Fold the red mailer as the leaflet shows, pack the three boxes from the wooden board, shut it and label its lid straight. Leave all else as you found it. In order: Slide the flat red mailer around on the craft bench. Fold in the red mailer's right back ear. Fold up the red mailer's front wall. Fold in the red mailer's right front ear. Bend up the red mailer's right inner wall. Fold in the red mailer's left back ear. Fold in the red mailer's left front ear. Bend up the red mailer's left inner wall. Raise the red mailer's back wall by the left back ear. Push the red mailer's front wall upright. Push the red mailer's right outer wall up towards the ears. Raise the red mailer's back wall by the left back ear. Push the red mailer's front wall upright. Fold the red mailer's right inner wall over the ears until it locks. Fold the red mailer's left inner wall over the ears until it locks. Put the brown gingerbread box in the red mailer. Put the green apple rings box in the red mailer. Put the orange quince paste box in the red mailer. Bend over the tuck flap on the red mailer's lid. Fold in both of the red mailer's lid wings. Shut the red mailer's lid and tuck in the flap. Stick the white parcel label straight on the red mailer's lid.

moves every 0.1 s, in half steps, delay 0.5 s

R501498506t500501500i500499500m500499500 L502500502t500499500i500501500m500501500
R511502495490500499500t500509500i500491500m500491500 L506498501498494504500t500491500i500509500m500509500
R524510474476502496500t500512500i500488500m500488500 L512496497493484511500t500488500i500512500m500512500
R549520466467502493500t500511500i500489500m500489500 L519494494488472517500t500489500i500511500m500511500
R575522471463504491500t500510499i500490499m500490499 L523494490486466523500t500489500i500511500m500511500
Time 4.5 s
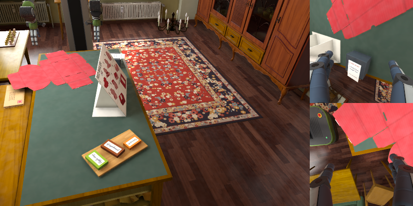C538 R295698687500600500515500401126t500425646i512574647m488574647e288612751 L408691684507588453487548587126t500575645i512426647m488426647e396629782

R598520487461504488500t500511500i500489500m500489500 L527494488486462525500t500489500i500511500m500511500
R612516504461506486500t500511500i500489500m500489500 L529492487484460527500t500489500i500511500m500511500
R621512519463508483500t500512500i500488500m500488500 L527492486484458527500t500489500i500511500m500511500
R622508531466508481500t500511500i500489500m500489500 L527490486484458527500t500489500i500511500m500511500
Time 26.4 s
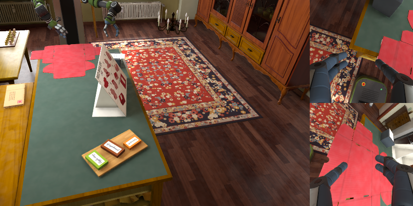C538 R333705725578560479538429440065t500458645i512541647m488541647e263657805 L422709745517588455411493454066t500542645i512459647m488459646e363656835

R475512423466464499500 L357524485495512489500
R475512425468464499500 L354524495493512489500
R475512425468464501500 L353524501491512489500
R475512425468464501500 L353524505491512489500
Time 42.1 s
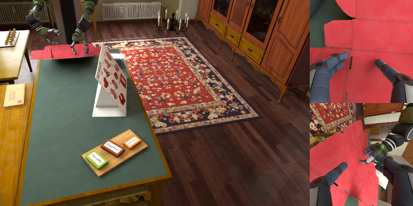C538 R320713731593532483532405496066t500458645i512541647m488541647e263653823 L368728703521581446404507474067t500541644i512461647m488453646e373657820

R516562477520524482500
R526536454513516487500
R531500449508508497500
R526460458506500505500 Lt500499501
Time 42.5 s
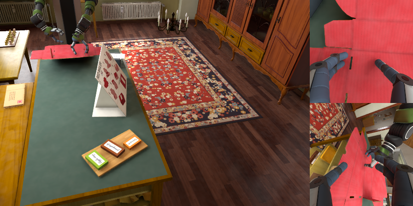C538 R321717743592527472521405478066t500458645i512541647m488541647e260650831 L368728703521581445404507474067t500541644i512461647m488453646e373657820

R519430472505496511500 Li500499500
R517416469505496512500
R520412458505494514500 Lt500500501
R526420440502492518500t500505500
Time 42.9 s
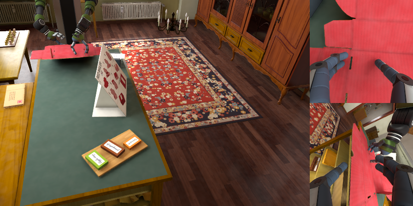C538 R323726742590521462507407465066t500458645i512541647m488541647e260652828 L368728703521581445404507474067t500541645i512461647m488452646e373657820

R531436423500488522500t500508501 Lt500499501
R536462409498486524500t500509501
R539488405496484526500t500510500
R538514409493482528500t500510500
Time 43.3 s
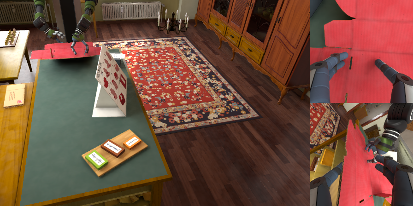C538 R327718737589525463511408462070t500453645i512541647m488541647e258652826 L368728703521581445404507474067t500541645i512461647m488452646e373657820

R535530423492482525500
R525528446
R514514475497494508500
R497492508501504494500t500502500
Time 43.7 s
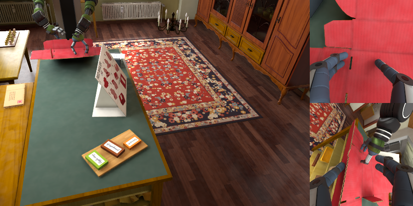C538 R331708726588537469524411462069t500455646i512541647m488541647e260655814 L368728703521581445404507474067t500541645i512461647m488452646e373657820

R484476539503512484500
R470476570504518474500t500499500
R464488587505520470500t500498500
R466508589505518470500t500497500
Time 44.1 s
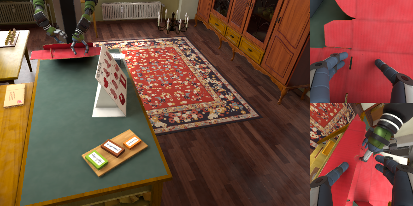C538 R335711715585547475538413468062t500462645i512541647m488541647e264657802 L368728702521581445404507474067t500541645i512461647m488452646e373657820

R471522574502514476500
R482522549t500498500
Rt500498500
hold
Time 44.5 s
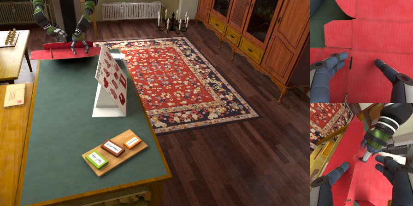C538 R333708722587541471529411464062t500462645i512541647m488541647e260656814 L368728702521581445404507474067t500541645i512461647m488452646e373657820

hold
hold
R487504493497490506500
R469506487495480512500
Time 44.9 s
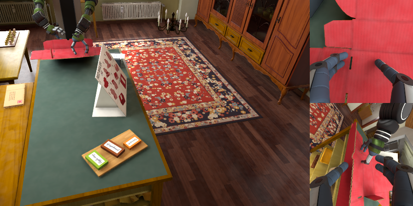C538 R328710733589530465516409461064t500459645i512541647m488541647e258653824 L368728702521581445404507474067t500541645i512461647m488452646e373657820

R450508479492470517500
R440508476490462521500
R432508476490458525500
R430510476489456527500
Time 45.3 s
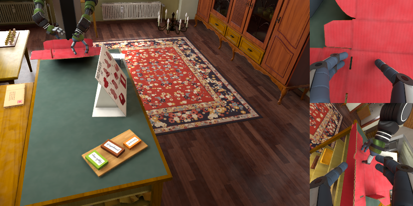C538 R328711733589530465515409461065t500458645i512541647m488541647e258653825 L368728702521581445404507474067t500541645i512461647m488452646e373657820

R430510476489456527500
R430510476489456527500
R430508474489456527500
R432506470490458525500
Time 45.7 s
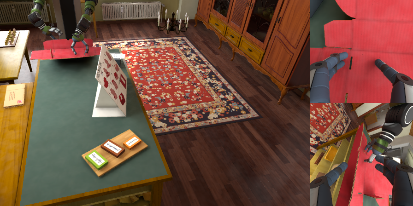C538 R319712731590538480531410471065t500458645i512541647m488541647e263654819 L368728702521581445404507474067t500541645i512461647m488452646e373657820

R448494453490466521500
R468482437493476515500
R499476424
R525478420
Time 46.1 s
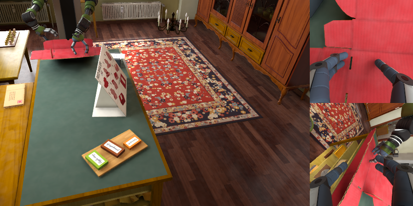C538 R309714728588548496547413484065t500458645i512541647m488541647e266656813 L368728702521581445404507474067t500541645i512461647m488452646e373657820

R553484428500498502500
R571490444
R587500466
R598508487
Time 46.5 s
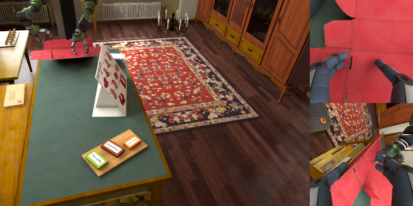C538 R301713722581557509558418497065t500458645i512541647m488541647e266657803 L368728702521581445404507474067t500541645i512461647m488452646e373657820

R597520511
R589526532
R572532551500500500500
R551532559
